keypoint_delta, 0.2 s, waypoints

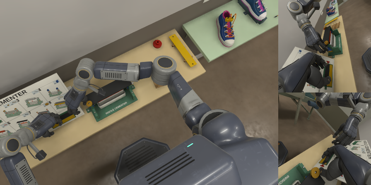R -248 907 230, 1 100 0, -65 0 -76, 31, tips 15 27 123, 24 73 126, 6 73 125, -10 41 66, -21 39 59. L -347 885 126, 0 100 0, -50 0 -87, 34, tips 15 -22 125, 21 -71 126, 4 -71 126, -12 -72 122, -27 -74 109. Base. Camera 1908, 2 95 32, 100 -2 0

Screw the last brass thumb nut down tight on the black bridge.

R510500518503500503497500497t497495501i500500500m500500500r500500500l500500500 L502500501500499499500499499t500500500i501500500m500500500r500500500l500500500 B500500500
